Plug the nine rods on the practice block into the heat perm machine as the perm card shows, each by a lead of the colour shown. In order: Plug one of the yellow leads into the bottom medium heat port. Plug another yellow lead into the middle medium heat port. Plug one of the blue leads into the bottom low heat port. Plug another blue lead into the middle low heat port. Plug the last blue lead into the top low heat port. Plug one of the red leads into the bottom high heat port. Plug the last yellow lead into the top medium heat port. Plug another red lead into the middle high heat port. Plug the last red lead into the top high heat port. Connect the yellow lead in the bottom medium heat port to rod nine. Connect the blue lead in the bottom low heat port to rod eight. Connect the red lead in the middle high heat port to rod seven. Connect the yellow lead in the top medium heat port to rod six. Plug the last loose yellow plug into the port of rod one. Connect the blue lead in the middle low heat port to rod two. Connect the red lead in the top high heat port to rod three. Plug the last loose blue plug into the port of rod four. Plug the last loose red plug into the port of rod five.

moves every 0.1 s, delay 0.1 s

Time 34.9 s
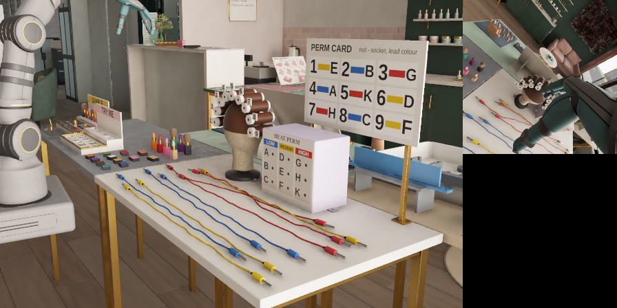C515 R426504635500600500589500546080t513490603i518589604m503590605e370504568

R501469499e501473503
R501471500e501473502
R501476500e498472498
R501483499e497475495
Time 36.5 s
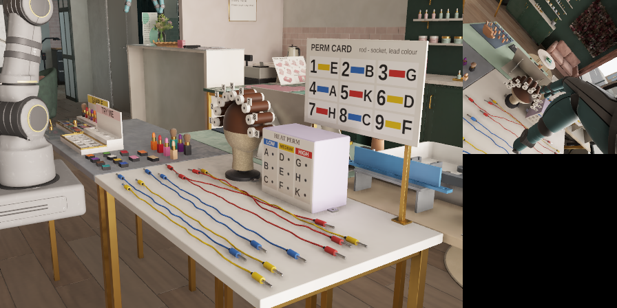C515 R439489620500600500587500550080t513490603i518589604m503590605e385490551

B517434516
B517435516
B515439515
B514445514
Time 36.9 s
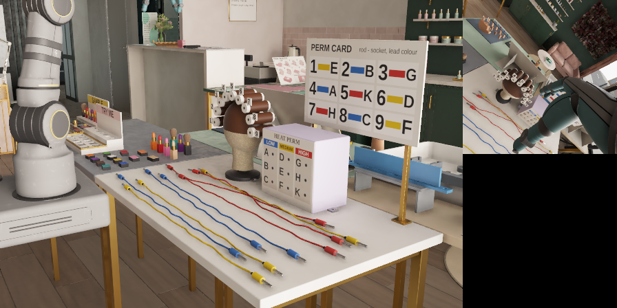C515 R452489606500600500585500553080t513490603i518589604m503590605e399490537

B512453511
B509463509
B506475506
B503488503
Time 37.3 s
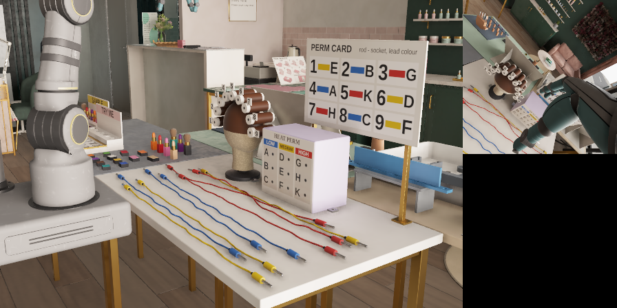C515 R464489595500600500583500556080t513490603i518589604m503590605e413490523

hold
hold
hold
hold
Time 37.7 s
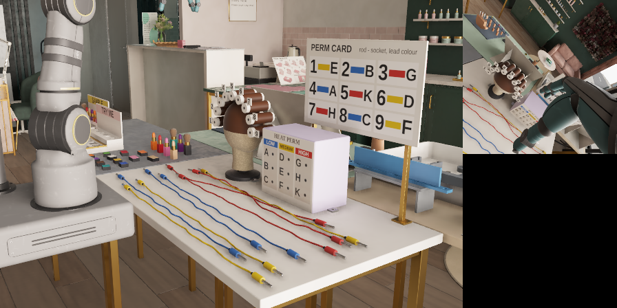C515 R464489594500600500583500556080t513490603i518589604m503590605e416490521

hold
Rm500497500
Ri498500500m500480498
Ri496500500m501457483
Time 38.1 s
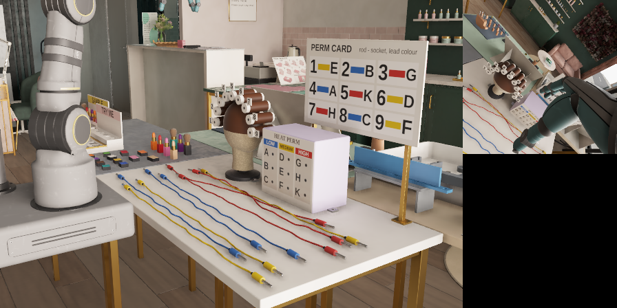C515 R464489594500600500583500556080t513490603i518589604m503587605e415490521

Ri496500500m502453463
Ri497500500m501471463
Rm501489477
hold
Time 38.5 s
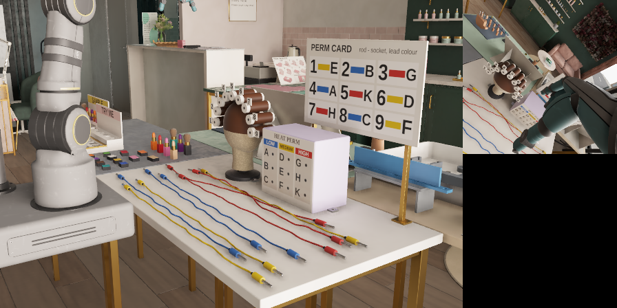C515 R464489594500600500583500556061t513490603i513589604m505538569e415490521

Rm500499495
R501500499t500501500i500499500
R505508492499500500500t500507501i500494501
R510519483498500499500t500510499i500489496
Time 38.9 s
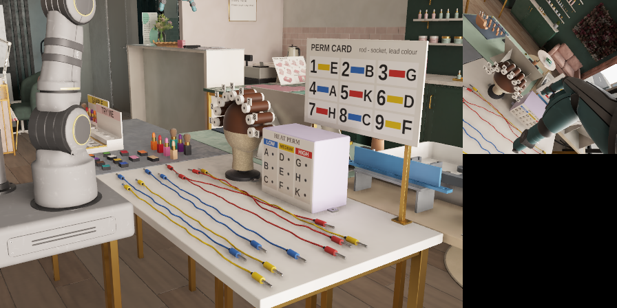C515 R464490594500600500583500556059t513490603i513588604m505537563e415490521

R516532471497499498500t500512494i500485489
R519540463496499498500t500513487i500487487
R521546458495499497500t500510488i500490491
R522548457495499497500t500511492i500490496
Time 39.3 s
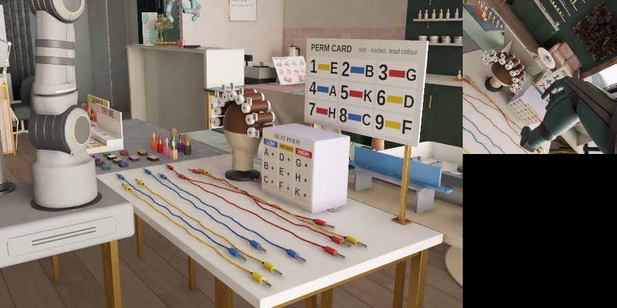C515 R469500585502600496582500557034t513507596i513569593m505537562e413488511

R522549456495499497500t500510497i501490499
R522549456495499498500t501511499i501495500
R523549456495499498500t501509499i500495500
R523549457495499497500t500501499i500497499
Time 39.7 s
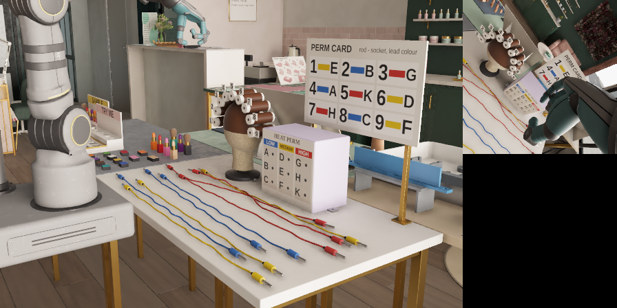C515 R477518569506599490582501558015t514520591i514559592m505537562e408489496

R523549456495499497500t499494500i500499500
R522549456495498497500t500498500i500498500
R522549456495498497500t501503500
R522550457495499497500t501504500e496505486
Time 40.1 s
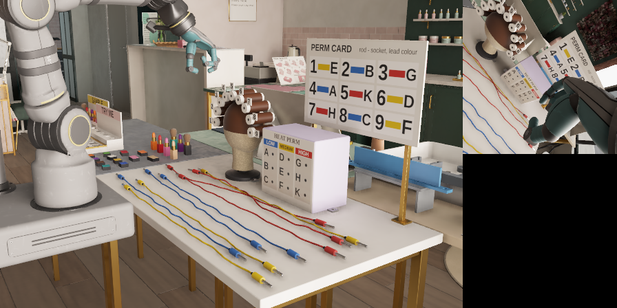C515 R484532556509599486581501559017t514518591i514557591m505537562e405491490

R522550457495499497500t500503500i500498500
R522549457495499498500t501508497i502491496m500500499
R522549457494499498500t500502500i500501500m500500501
R522549457494499497500i499502501m500500501
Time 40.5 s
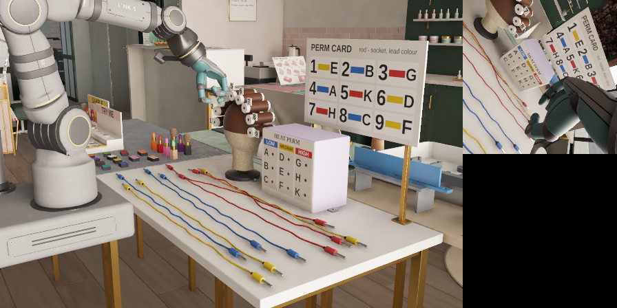C515 R491548542513597481580502560007t514524589i515552590m505537562e404492486

R522549457495499497500
R522549456495499497500
R523549456495499497500
R523549457495499497500
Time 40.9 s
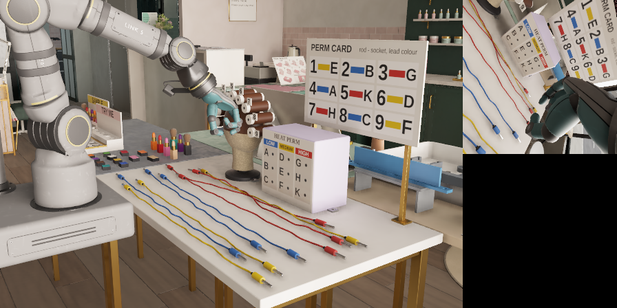C515 R499567525516595475579503561011t514523590i514556592m505537563e407491489

R521546460495499497500
R519541464496499497500
R518536467496499497500
R517534468496500497500
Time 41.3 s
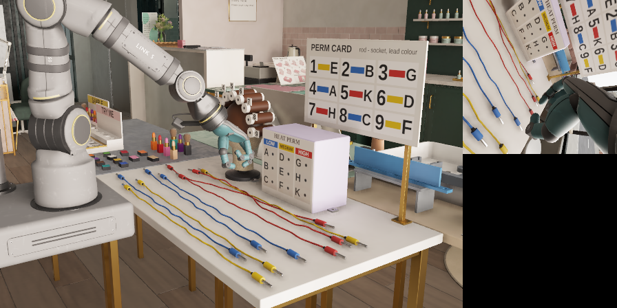C515 R505580514519594471578503562011t514523590i514556592m505537563e413490494

R517533469496500497500
R517534468496500497500
R518539465496499497500
R520544460495499497500
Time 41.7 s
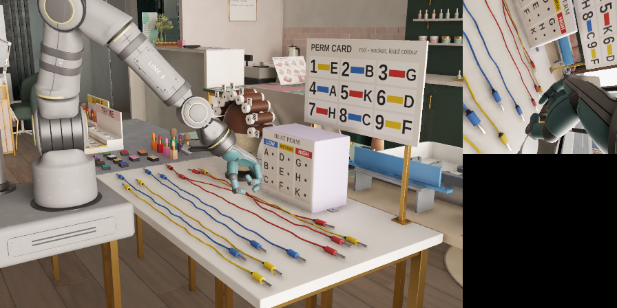C515 R512592503523592467578503563011t514523590i514556592m505537563e427492493

R520547458494499498500
R519545459494500498500
R515538465495500498500
R511529473
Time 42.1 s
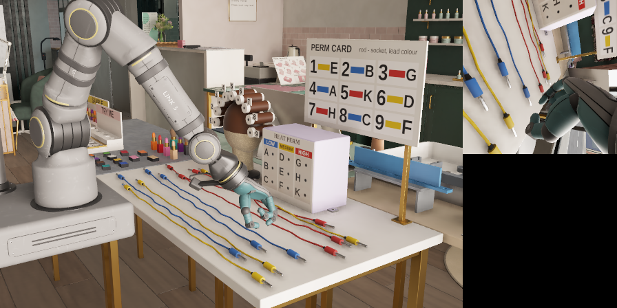C515 R517606491525589463577504563011t514523590i514556592m505537563e438498487

R507517484498500499500
hold
hold
hold
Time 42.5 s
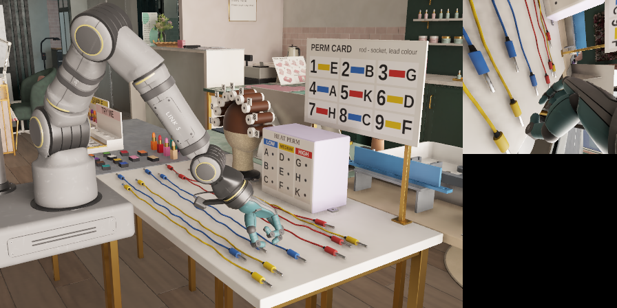C515 R520611486526588461577505563011t514523590i514556592m505537563e443504480

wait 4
R501500501
hold
hold
R501499500
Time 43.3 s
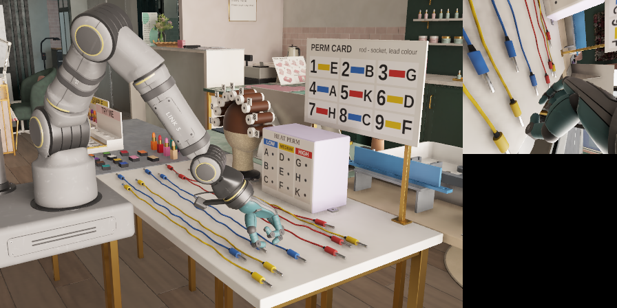C515 R520611486526588461577505563011t514523590i514556592m505537563e443504480

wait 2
R500510501502504497500e503508490
R499520501503507495500e508516484
R498527501504508495500
R498527500503507496500
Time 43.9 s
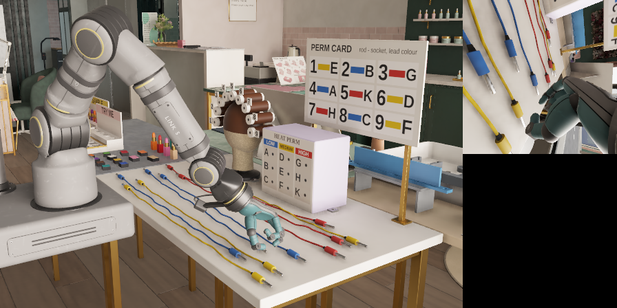C515 R520614486527588462579502561011t514523590i514556592m505537563e444506478

R499524500502504497500
R500522501t500503500i500497500e509520485
R500515501t501505500i501495500e505516487
R500509500i501495500e501511489
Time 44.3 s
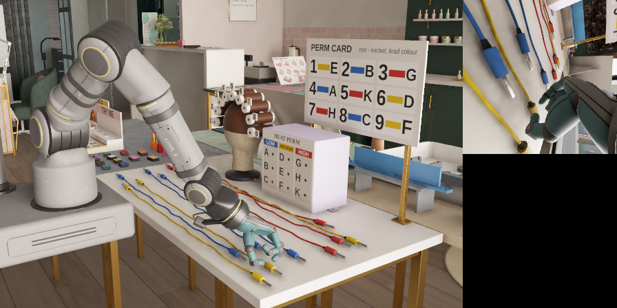C515 R520622486528588463583497556010t514523590i514555592m505537563e448513473

Rt500503500i500495500e498505493
R500501500i500496500
R500500500t500500499i500496498e497502495
R500497501t501509495i502489494m500500498e495501495
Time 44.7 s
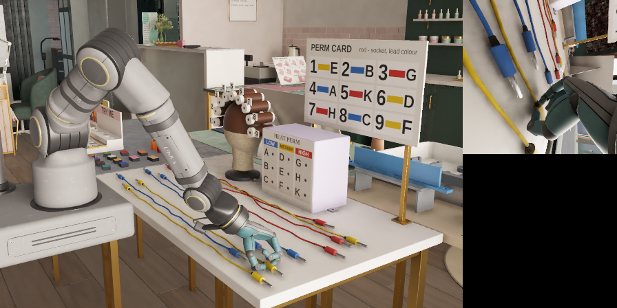C515 R520624486529588463583497556004t514527591i515551592m505537563e447516470

R500488504500498500500t502517490i504483488m500500497e490495496
R500477508500495500500t502514493i503487492e485488498
R501470518500489500500t501511495i502489494m500500497e482485499
R501469526500483500500t501506498i501493497e482486499
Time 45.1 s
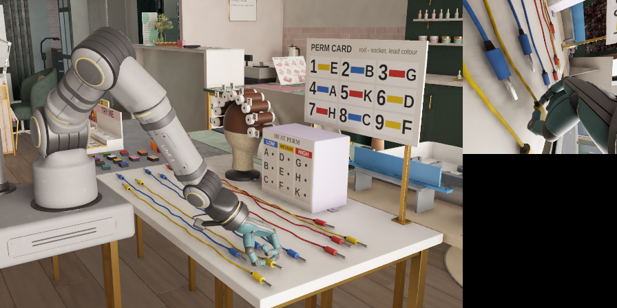C515 R520621487529588463582497557002t515528589i515549591m505537560e445515469

R501474534499478500500m500500497e486491499
R501479538499476500500t501507497i501492496
R502487542499476500500t501508496i502491495m500500497
R502493544500476501500t501507497i502492496
